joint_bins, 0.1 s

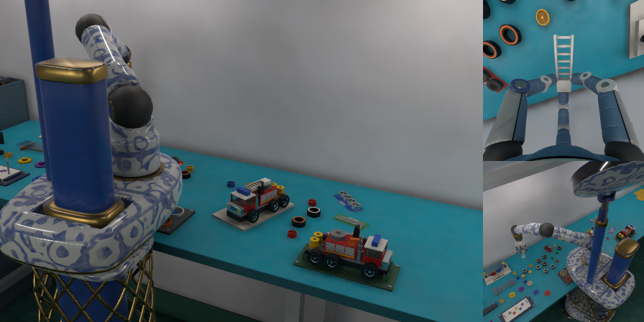R joints -53 60 -36 70 36 61 -18, 547 322 109, 0 1 -100, 86 51 1, 24, tips 0 -19 146, 18 11 146, -17 10 146. Torso joints 586. Base. Camera -1096 -694 757, 87 30 -39, 33 -94 2

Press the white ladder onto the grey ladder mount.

129 117 124 144 127 125 128 16 128 129 128 127 127 128 129 128 128 128 128 128 128
